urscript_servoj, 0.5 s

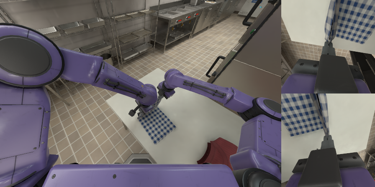R joints 83 49 95 111 -70 -97 -32, 498 -136 174, 17 12 -98, 80 56 21, 2. L joints 138 -5 47 110 -41 -57 43, 405 -6 163, 17 12 -98, -80 -56 -21, 3. Torso joints 829. Base. Head 0 52. Camera 124 0 688, 62 0 -79, 0 -100 0
servoj([1.4552, 0.8479, 1.6526, 1.9436, -1.2297, -1.6907, -0.5626]) # right
rq_move(249) # right
servoj([2.4005, -0.0837, 0.8256, 1.9117, -0.7120, -0.9918, 0.7511]) # left
rq_move(248) # left
set_torso([0.829])
set_base([0.000, 0.000, 0.0000])
set_head([-0.0003, 0.9063])

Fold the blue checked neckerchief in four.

servoj([1.4547, 0.8347, 1.6561, 1.9146, -1.2310, -1.6893, -0.5798]) # right
rq_move(245) # right
servoj([2.3887, -0.0819, 0.8195, 1.8888, -0.7116, -1.0011, 0.7381]) # left
rq_move(241) # left
set_base([-0.006, 0.000, 0.0000])
